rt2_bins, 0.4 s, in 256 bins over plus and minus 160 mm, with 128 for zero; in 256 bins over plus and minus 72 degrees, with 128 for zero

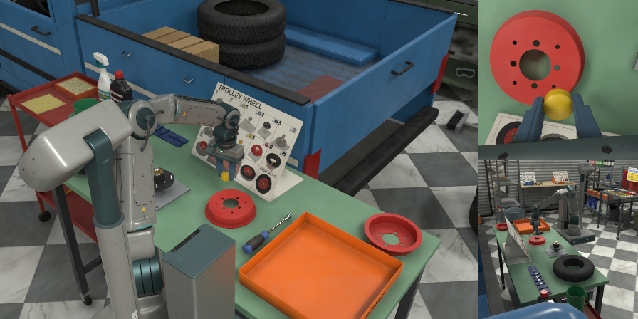R 178 -479 999, 0 0 -100, 98 18 0, 32. Base. Camera -630 501 1939, 50 -65 -57, -79 -62 1

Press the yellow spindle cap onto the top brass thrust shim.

0 214 168 139 128 128 104 209 128 128 128
